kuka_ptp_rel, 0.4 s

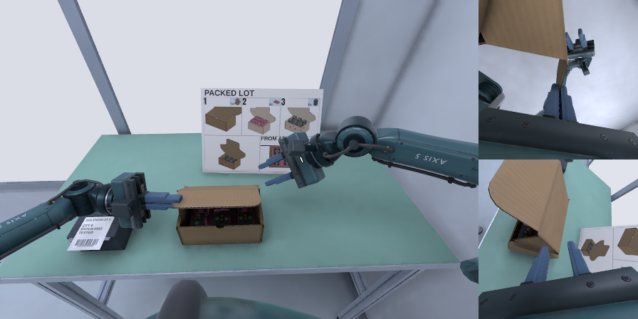R joints 63 68 -72 120 -92 43 -69, 453 -164 198, 36 62 -70, 78 20 59, 33. L joints 53 44 -76 86 -16 66 7, 409 53 206, -29 -96 5, 40 -7 92, 2. Torso joints 486. Base. Camera 111 -18 571, 73 -16 -67, -21 -98 0

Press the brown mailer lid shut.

R: PTP_REL {A1 2.58, A2 -3.82, A3 0.88, A4 -0.73, A5 -5.06, A6 3.91, A7 21.73}
R: GRIP(0.0)
L: PTP_REL {A1 -2.85, A2 -0.53, A3 2.75, A4 -0.47, A5 -4.19, A6 0.59, A7 -14.91}
L: GRIP(0.0)
